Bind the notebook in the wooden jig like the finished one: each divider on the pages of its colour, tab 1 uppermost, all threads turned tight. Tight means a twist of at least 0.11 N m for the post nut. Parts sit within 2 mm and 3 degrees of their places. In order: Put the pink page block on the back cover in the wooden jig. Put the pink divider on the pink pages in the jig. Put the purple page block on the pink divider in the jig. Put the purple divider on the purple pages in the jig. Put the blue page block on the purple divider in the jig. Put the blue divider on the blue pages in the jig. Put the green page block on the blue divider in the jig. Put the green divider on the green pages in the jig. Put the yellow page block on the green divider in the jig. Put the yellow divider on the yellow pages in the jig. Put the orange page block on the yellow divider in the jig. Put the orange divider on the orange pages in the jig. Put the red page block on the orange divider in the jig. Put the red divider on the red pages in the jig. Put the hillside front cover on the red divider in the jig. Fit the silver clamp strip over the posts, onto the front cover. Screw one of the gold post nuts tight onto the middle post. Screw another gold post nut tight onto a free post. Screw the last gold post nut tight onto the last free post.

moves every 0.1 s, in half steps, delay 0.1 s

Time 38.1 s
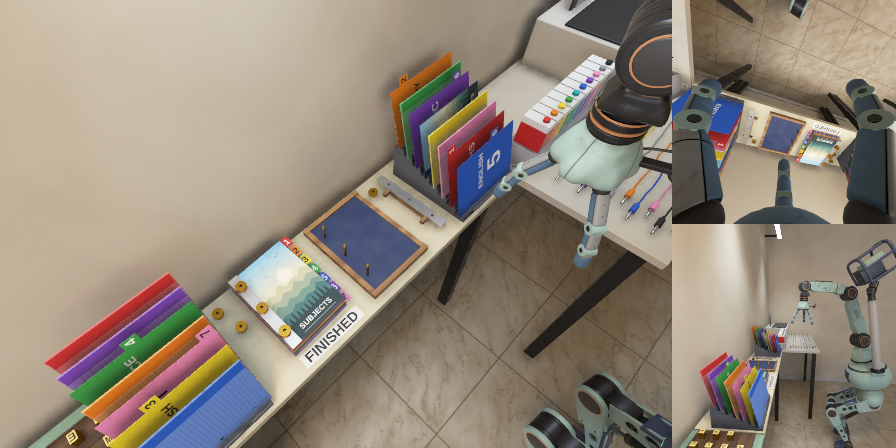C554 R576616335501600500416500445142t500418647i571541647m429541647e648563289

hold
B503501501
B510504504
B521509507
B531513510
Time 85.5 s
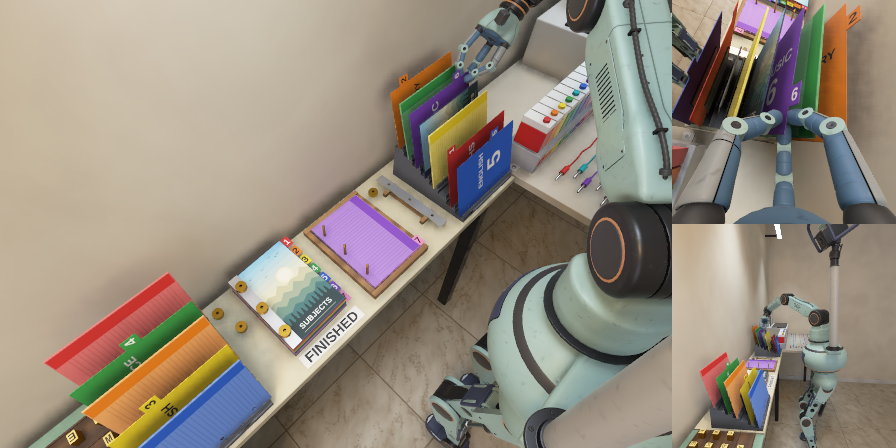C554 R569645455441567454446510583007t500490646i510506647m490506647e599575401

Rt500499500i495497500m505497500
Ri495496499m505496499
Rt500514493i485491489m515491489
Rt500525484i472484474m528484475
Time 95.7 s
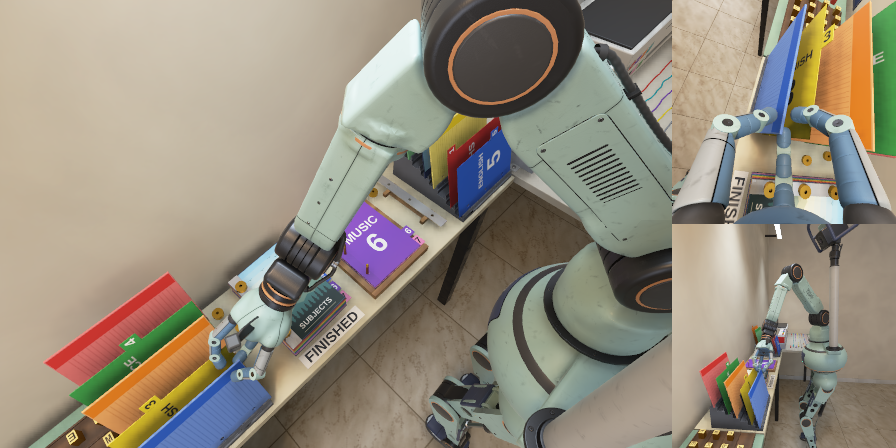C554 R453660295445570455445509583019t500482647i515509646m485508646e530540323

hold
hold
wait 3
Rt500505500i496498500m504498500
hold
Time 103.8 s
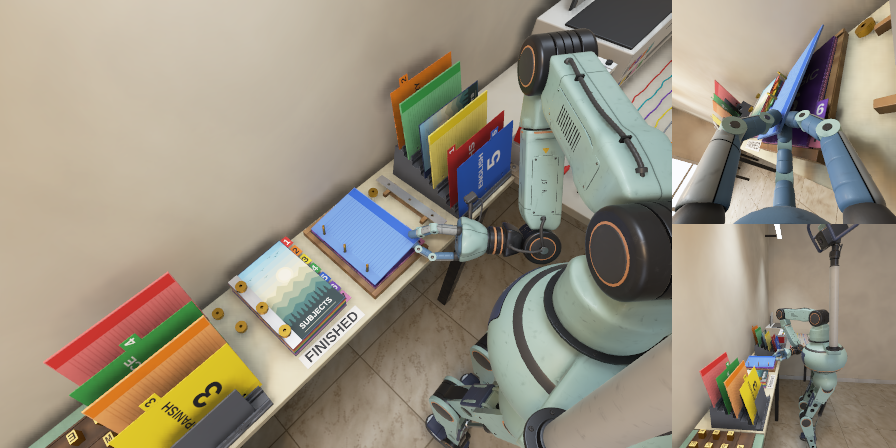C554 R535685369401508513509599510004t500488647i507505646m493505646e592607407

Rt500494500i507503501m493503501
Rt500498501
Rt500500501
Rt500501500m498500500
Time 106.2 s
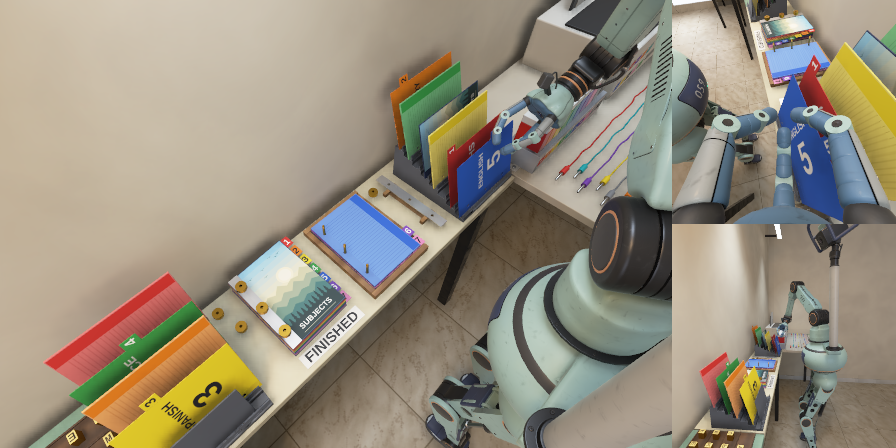C554 R584653406428554456479543588019t500483646i515509647m485509646e612549385

R524478560534468490500
R521486561534468488500
R517494560534468488500
R516506556532470490500
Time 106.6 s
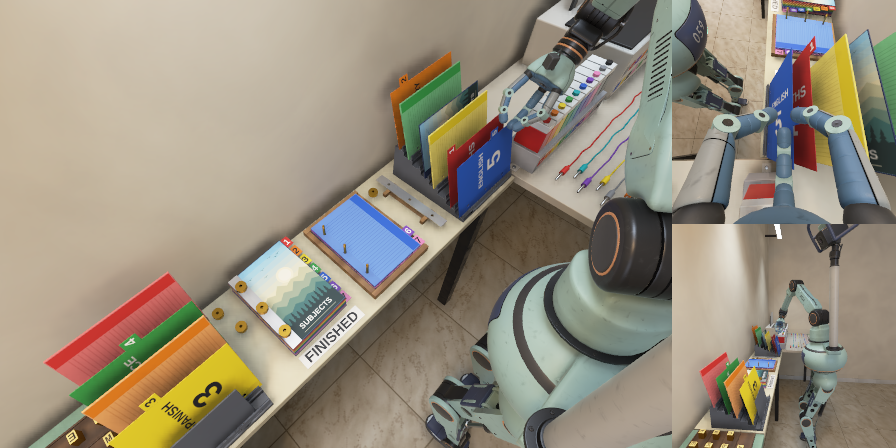C554 R589649420444570457459522589019t500483646i515509647m485509646e608547384

R514520549527472493500
R512532534522478493500
R509540521516486496500
R507538506509494498500
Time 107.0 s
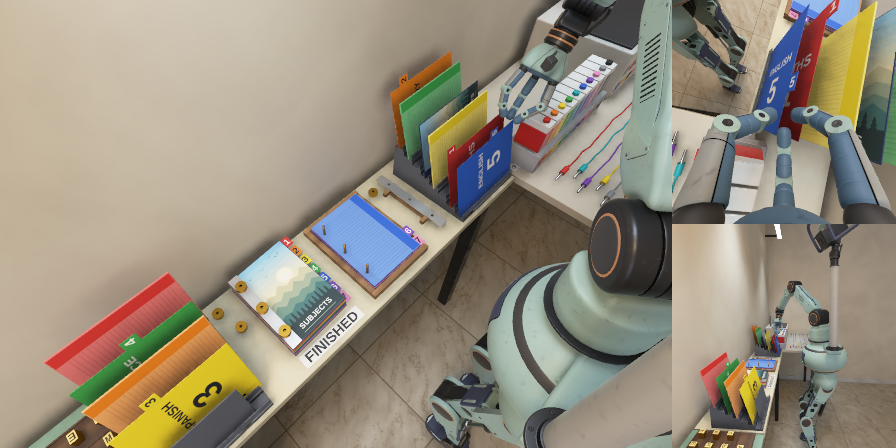C554 R592653429455580461444509583019t500483646i515509647m485509646e605549387

R504534499504498499500
R503522497
R503512497
hold
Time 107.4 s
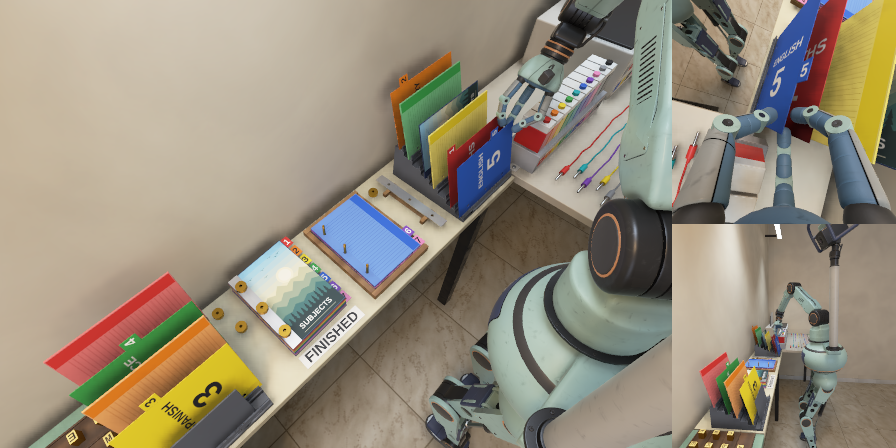C554 R593661429456582463442506581019t500483646i515509647m485509646e606552389

hold
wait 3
Rt500505500i495497500m504498500
hold
Rt500505500i495497499m504498500
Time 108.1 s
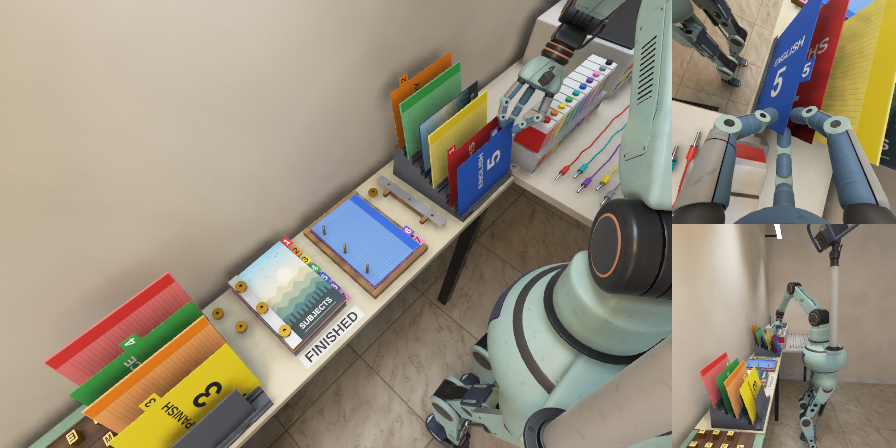C554 R593661429456582463442506581015t500485647i513508647m486508647e606552389

Rt500505500i495497499m504497500
Rt500505500i495497500m504497500
Rt500505500i496497500m504497500
Rt500499500i495497500m505497500
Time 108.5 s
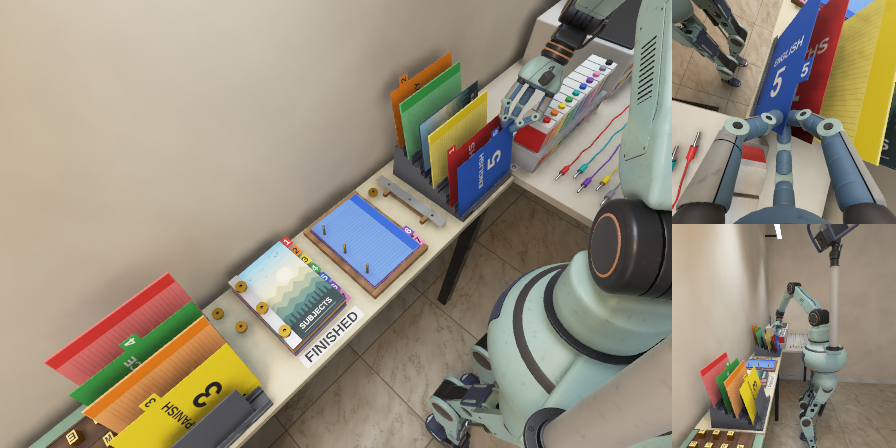C554 R593661429456582463442506581004t500490647i508505647m490506647e606552389

Rm506497499
Rt500508496i491494494m509495494
Rt500522488i477486481m523487482
Rt500531478i466480465m533481466
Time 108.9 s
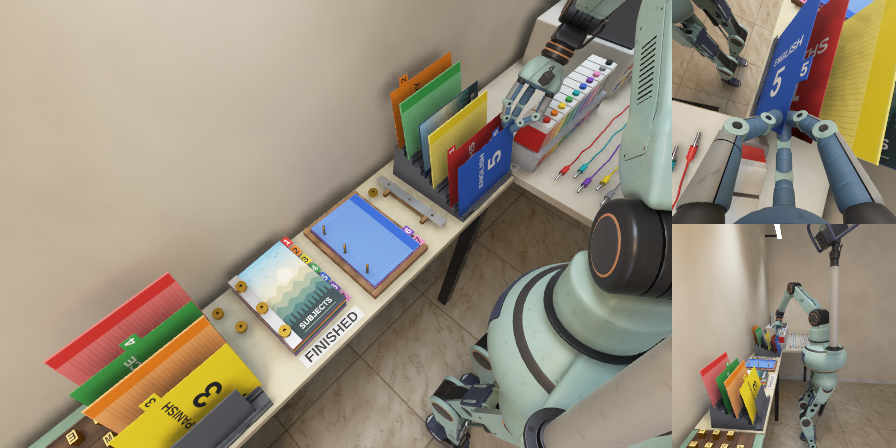C554 R593661429456582463442506581000t500491647i505504647m493504647e606552389

Rt500532476i464478461m535479462
R498496501m535479463
R496488501i465478462
R492476500
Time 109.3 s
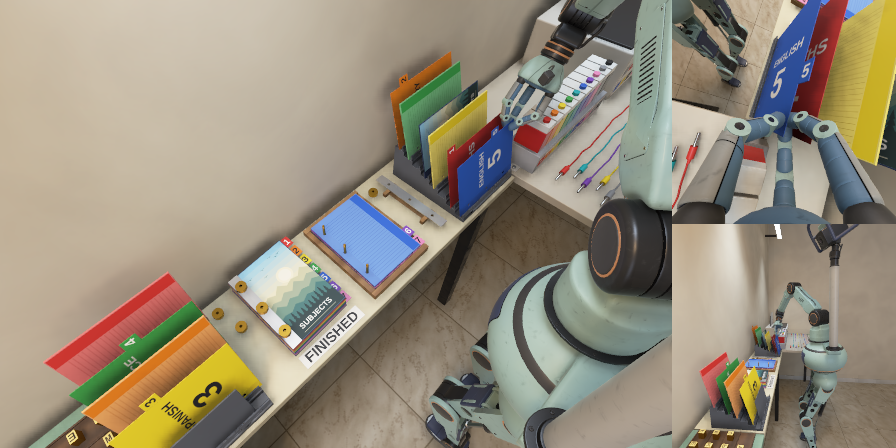C554 R593660429457582463442506581000t500493645i504504646m495504646e606552389

R486462498498502499500
R479452492493506502500
R472452482486512505500
R465460468478518505500
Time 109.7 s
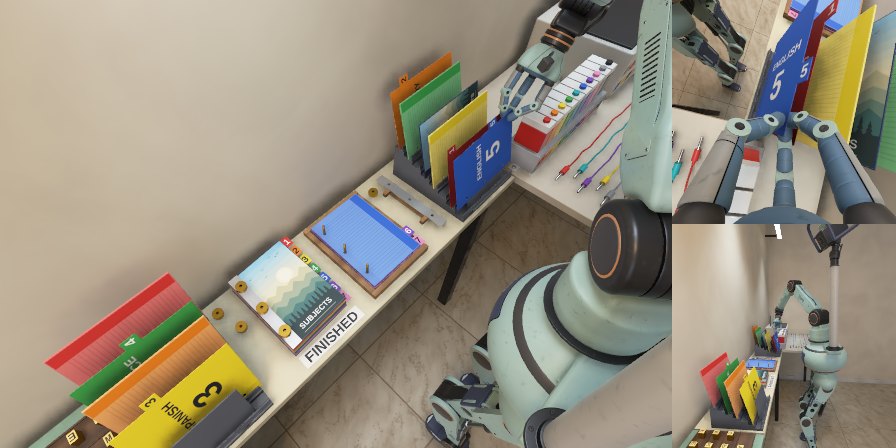C554 R589652428455580461445509583000t500494645i504504646m495504646e604548386

R462474455472524505500
R458490446467528506500
R456502441463530507500
R458508441463530507500
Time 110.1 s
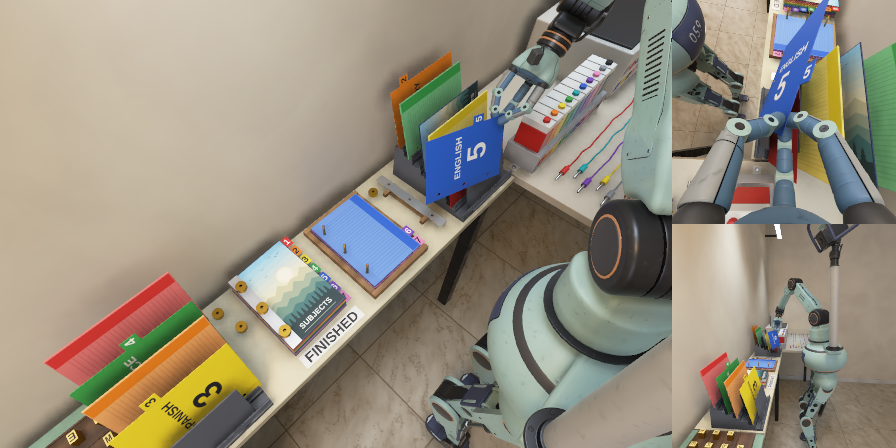C554 R580647417445570454460526588000t500494645i504504646m495504646e602545383

R456514439463532507500
R457516437465532507500
R458516439465532505500
R459516442465530505500
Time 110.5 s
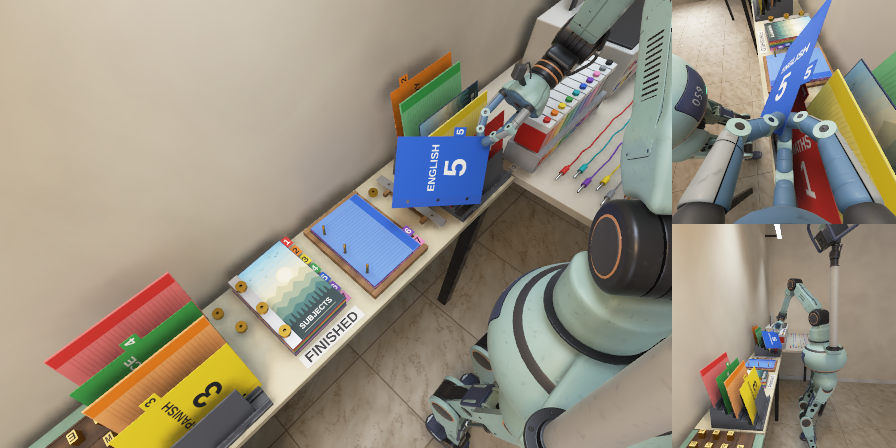C554 R570649404431554452479549585000t500493645i504504646m495504646e602545383

R458518439464530505500
R459522442464532505500
R459522444465532505500
R458524448465530505500
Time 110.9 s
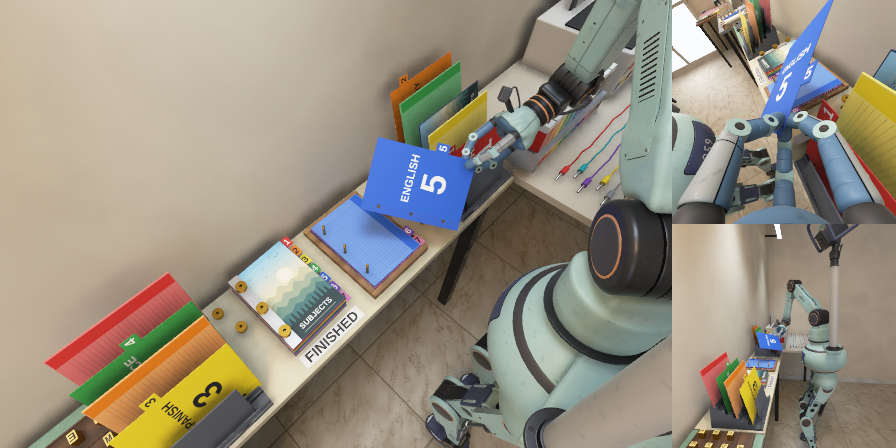C554 R561653391418539458497570571000t500493645i504504646m495504646e603547385

R456526449464530505500
R453530452464530505500
R452532456464530503500
R449538458464530503500
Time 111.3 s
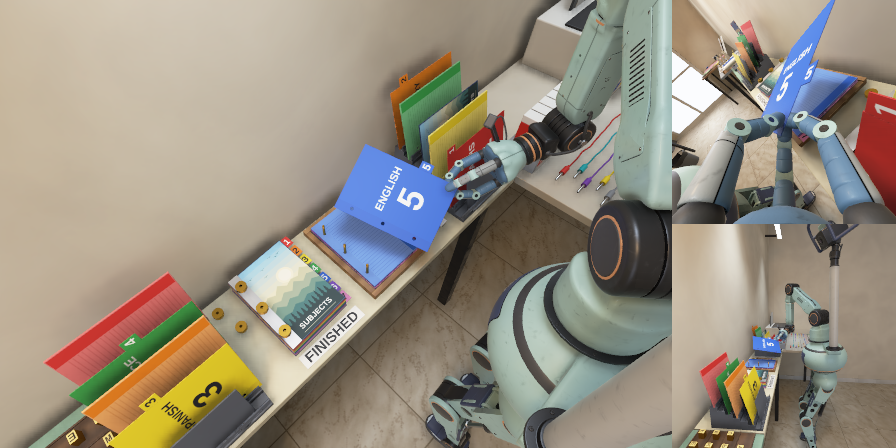C554 R550659380409526469508587549000t500493645i504504646m495504646e602554391

R449540460465528505500
R451544464467526506500
R460544471472524503500
R469538475477518502500
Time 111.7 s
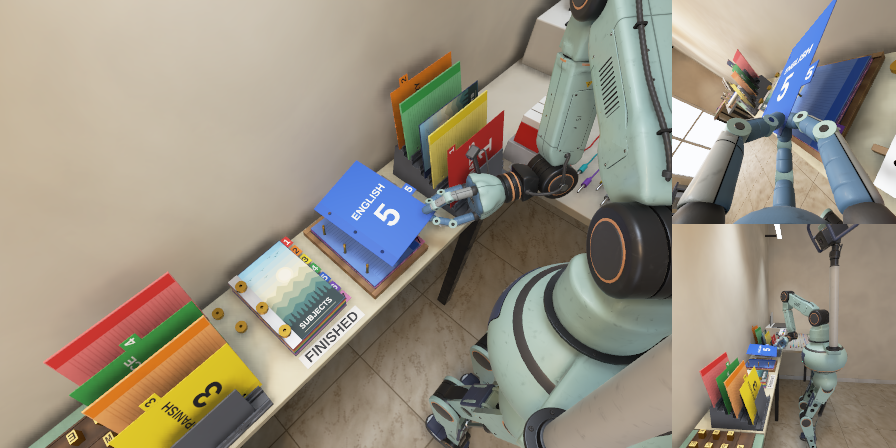C554 R541666373403518481513596526000t500493645i504504646m495504646e598569399

R479528484485512500500
R488518491494506500500
R497508497
hold
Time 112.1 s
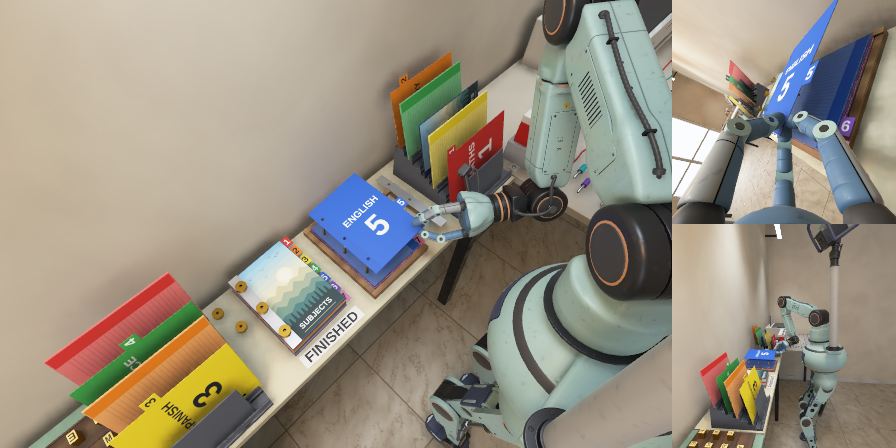C554 R536673369402515489514598513000t500493645i504504646m495504646e593580403

R500500500500500500500
hold
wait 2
R500506500
R500512500502500499500
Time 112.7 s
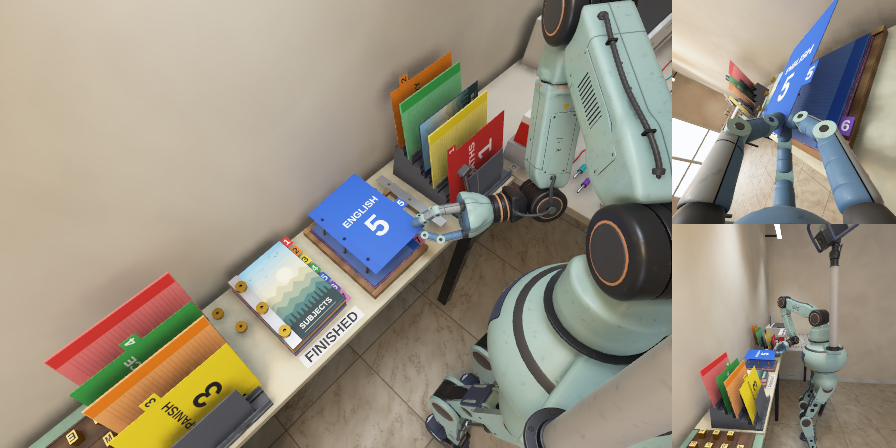C554 R536673369402515489514598512000t500493645i504504646m495504646e593581404

R500516500
R498516499502500499500
R498510499
R500504500
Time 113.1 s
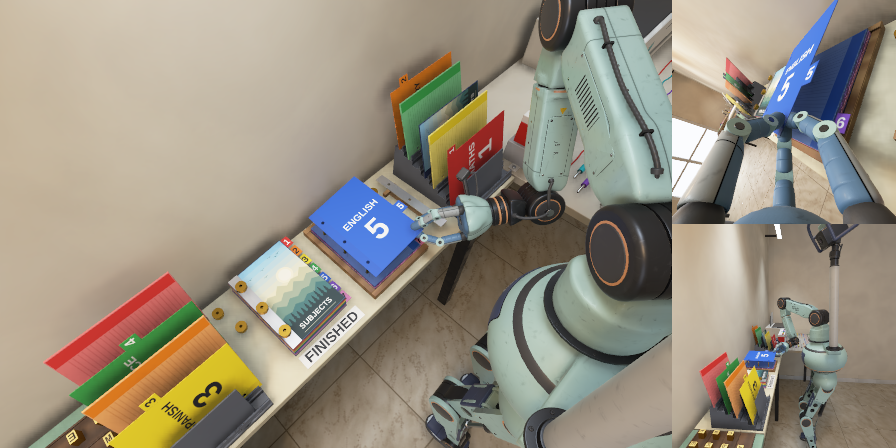C554 R535676369402516489514598514000t500493645i504504646m495504646e593584404

hold
hold
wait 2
R501498502
R501498502498502501500
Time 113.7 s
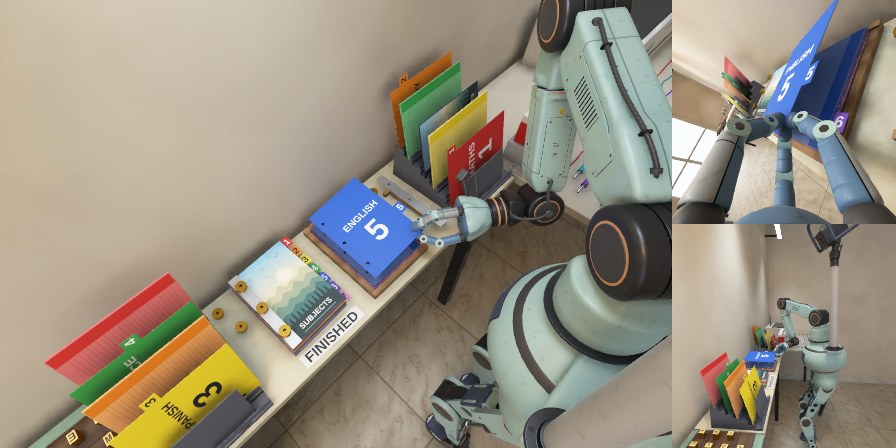C554 R535677369402516489515598514000t500493645i504504646m495504646e593584404

hold
hold
hold
hold
R500504500
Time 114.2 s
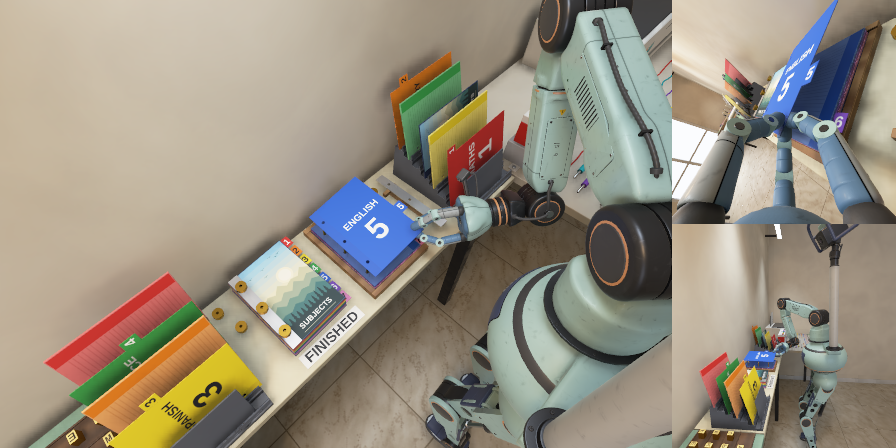C554 R536676370402516490514598513000t500493645i504504646m495504646e593584405

R500508500
R500510500
R501512498
R500514500
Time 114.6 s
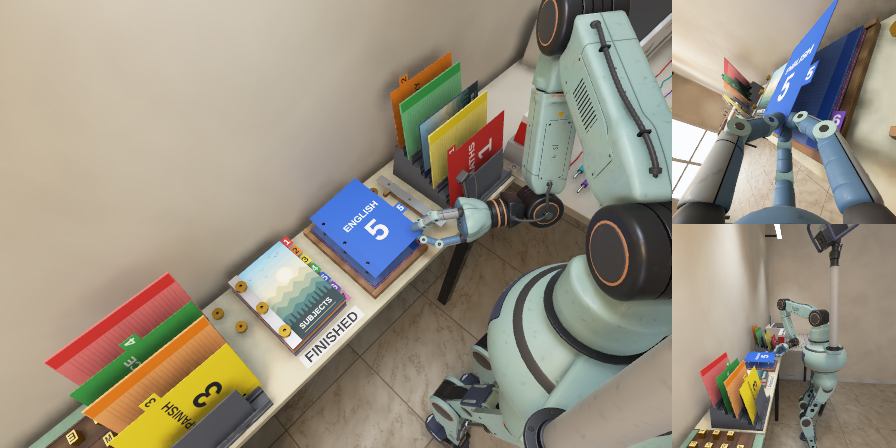C554 R536678370402516490514598513000t500493645i504504646m495504646e593586405

R500516500
R500520500
R500522500
R500520500
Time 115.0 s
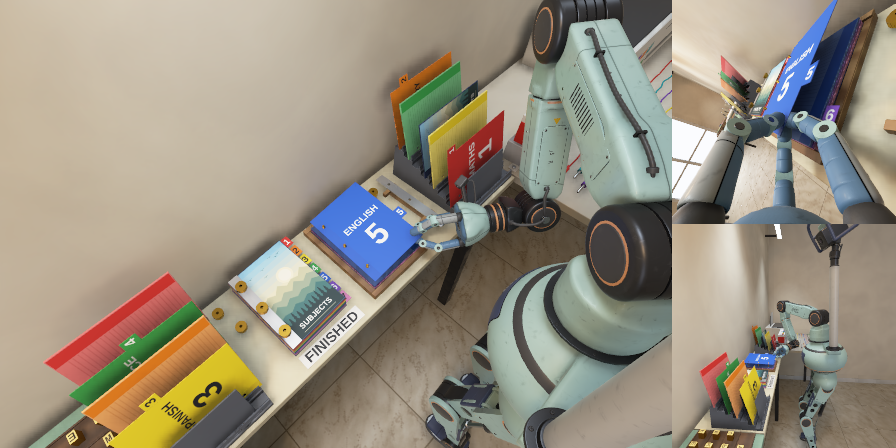C554 R536682369402516490514598513000t500493645i504504646m495504646e593590406

R500514500
R500508500
hold
hold
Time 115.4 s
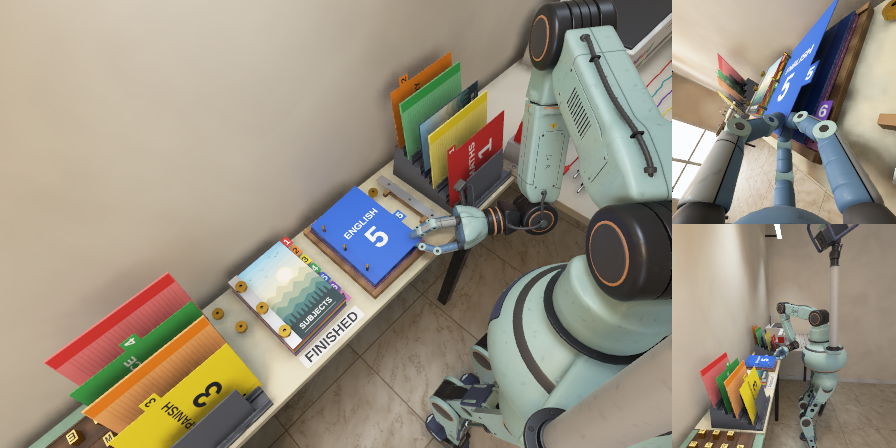C554 R536685369402516490514598513000t500493645i504504646m495504646e593593406

hold
Rt500516490i480487484m520488485
Rt500501500i499500500m501500500
Rt500498500i502501500m498501500
Rt500497500i503502500m497502500
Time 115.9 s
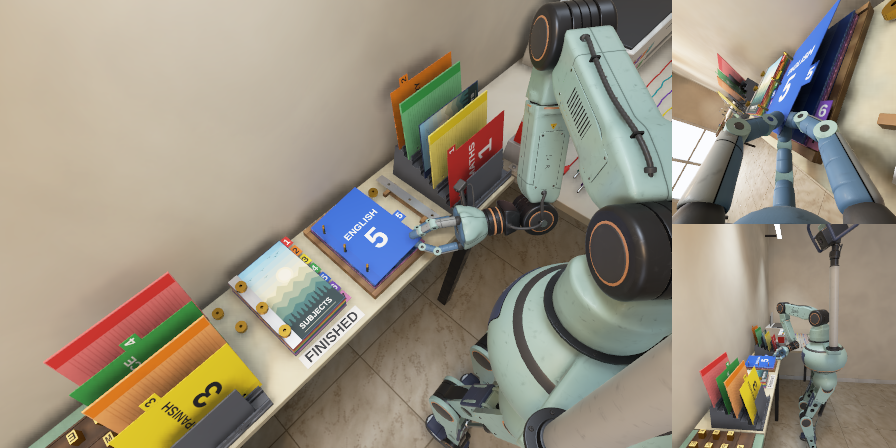C554 R536685369402516490514598513000t500491647i505505647m493505647e593593406

Rt500492499i509504499m493503499
Rt500490500m494503500
Rt500494500m495502500
Rm497501501
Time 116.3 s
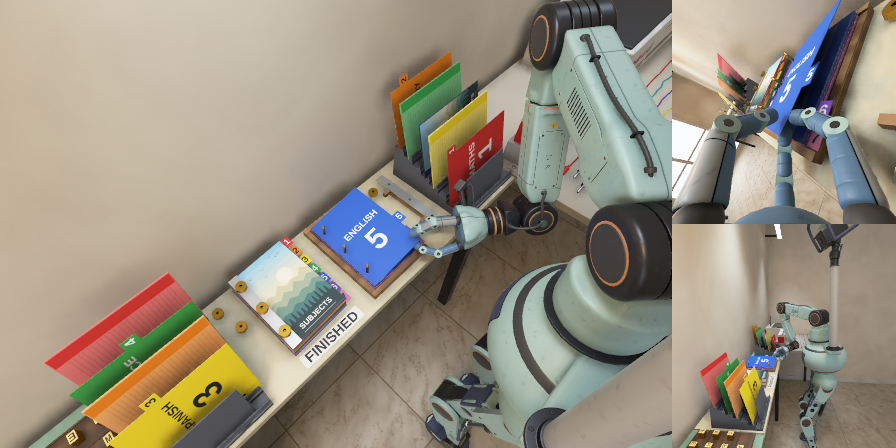C554 R536685369402516490514598513016t500482646i513509646m487508646e593593406

Rt500501500
hold
R518496503502498501500
R551488509504496499500
R575476520508494500500
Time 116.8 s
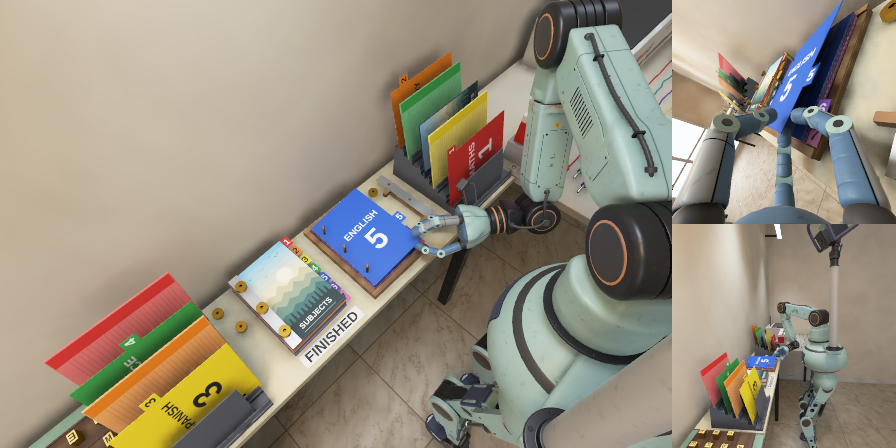C554 R538684370402516489514598514019t500483646i514509646m485509647e595593406

R577462529515490500500
R571446537523482498500
R562434547530476497500
R554424555533474498500
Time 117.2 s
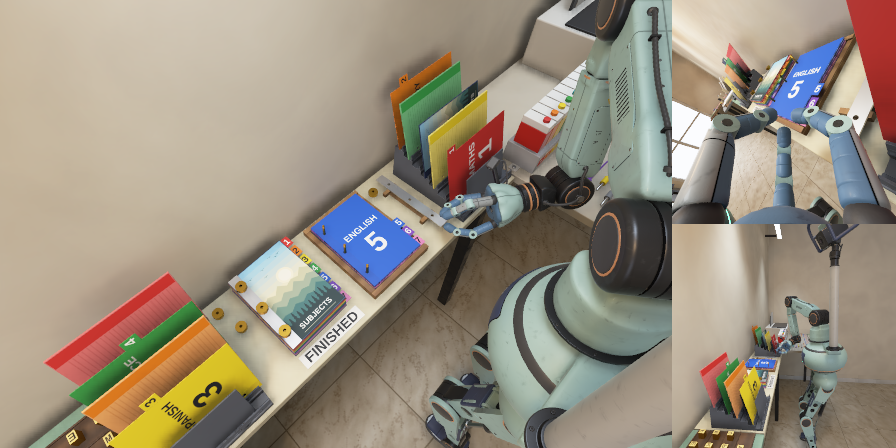C554 R553676375403518484513596526019t500483646i515509646m485509647e612580402

R542422561535472499500
R534424567537470499500
R525428571537472499500
R517432577537472499500
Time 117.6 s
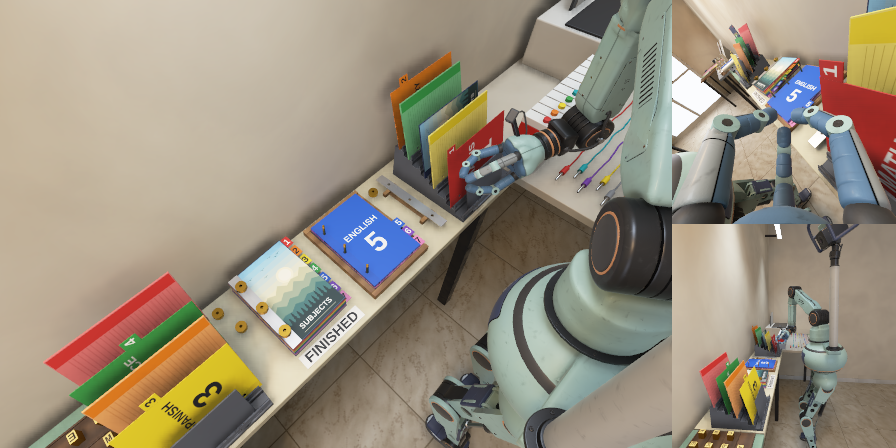C554 R563660388408525470506585552019t500483646i515509646m485509647e612559392

R511438584537472499500
R506444588535472499500
R500448593535470499500
R497450598537470499500
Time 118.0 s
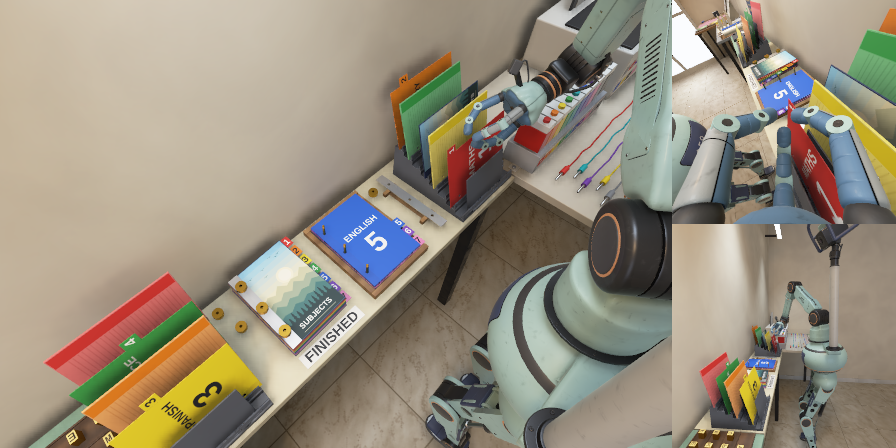C554 R566645408417538458491564576019t500483646i515509646m485509647e606550387

R492454601537470499500
R492458601535472499500
R491462603535472499500
R491466603535470499500
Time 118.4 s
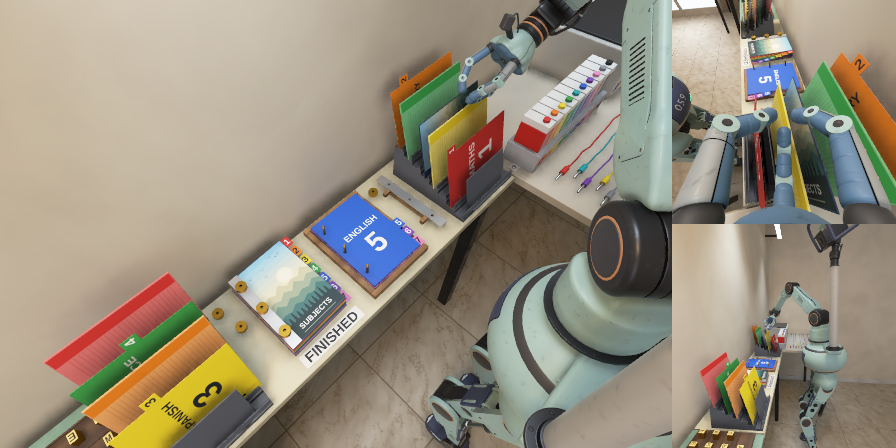C554 R565636430429551452472542587019t500483646i515509646m485509647e601552389

R492474601535470499500
R492488595535472499500
R495504583531476500500
R497520565525480500500
